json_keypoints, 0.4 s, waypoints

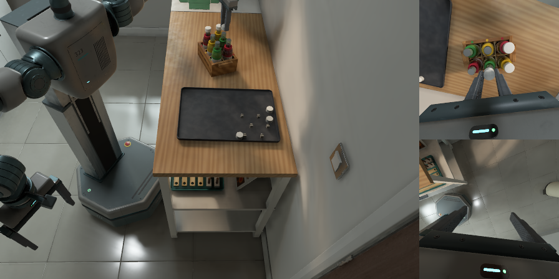R 413 -550 1151, 0 0 -100, 0 -100 0, 128. L 395 640 1085, 0 0 -100, -78 63 0, 32. Base. Camera 904 -629 1941, -24 54 -80, 89 45 4
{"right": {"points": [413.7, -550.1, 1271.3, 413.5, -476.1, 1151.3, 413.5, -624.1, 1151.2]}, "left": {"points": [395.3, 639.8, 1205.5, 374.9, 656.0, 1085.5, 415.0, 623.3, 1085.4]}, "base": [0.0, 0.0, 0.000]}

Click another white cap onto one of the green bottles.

{"right": {"points": [414.6, -550.4, 1271.1, 414.5, -476.3, 1151.1, 414.5, -624.3, 1151.0]}, "left": {"points": [393.0, 641.6, 1190.9, 376.3, 654.8, 1071.0, 408.7, 628.4, 1070.8]}}
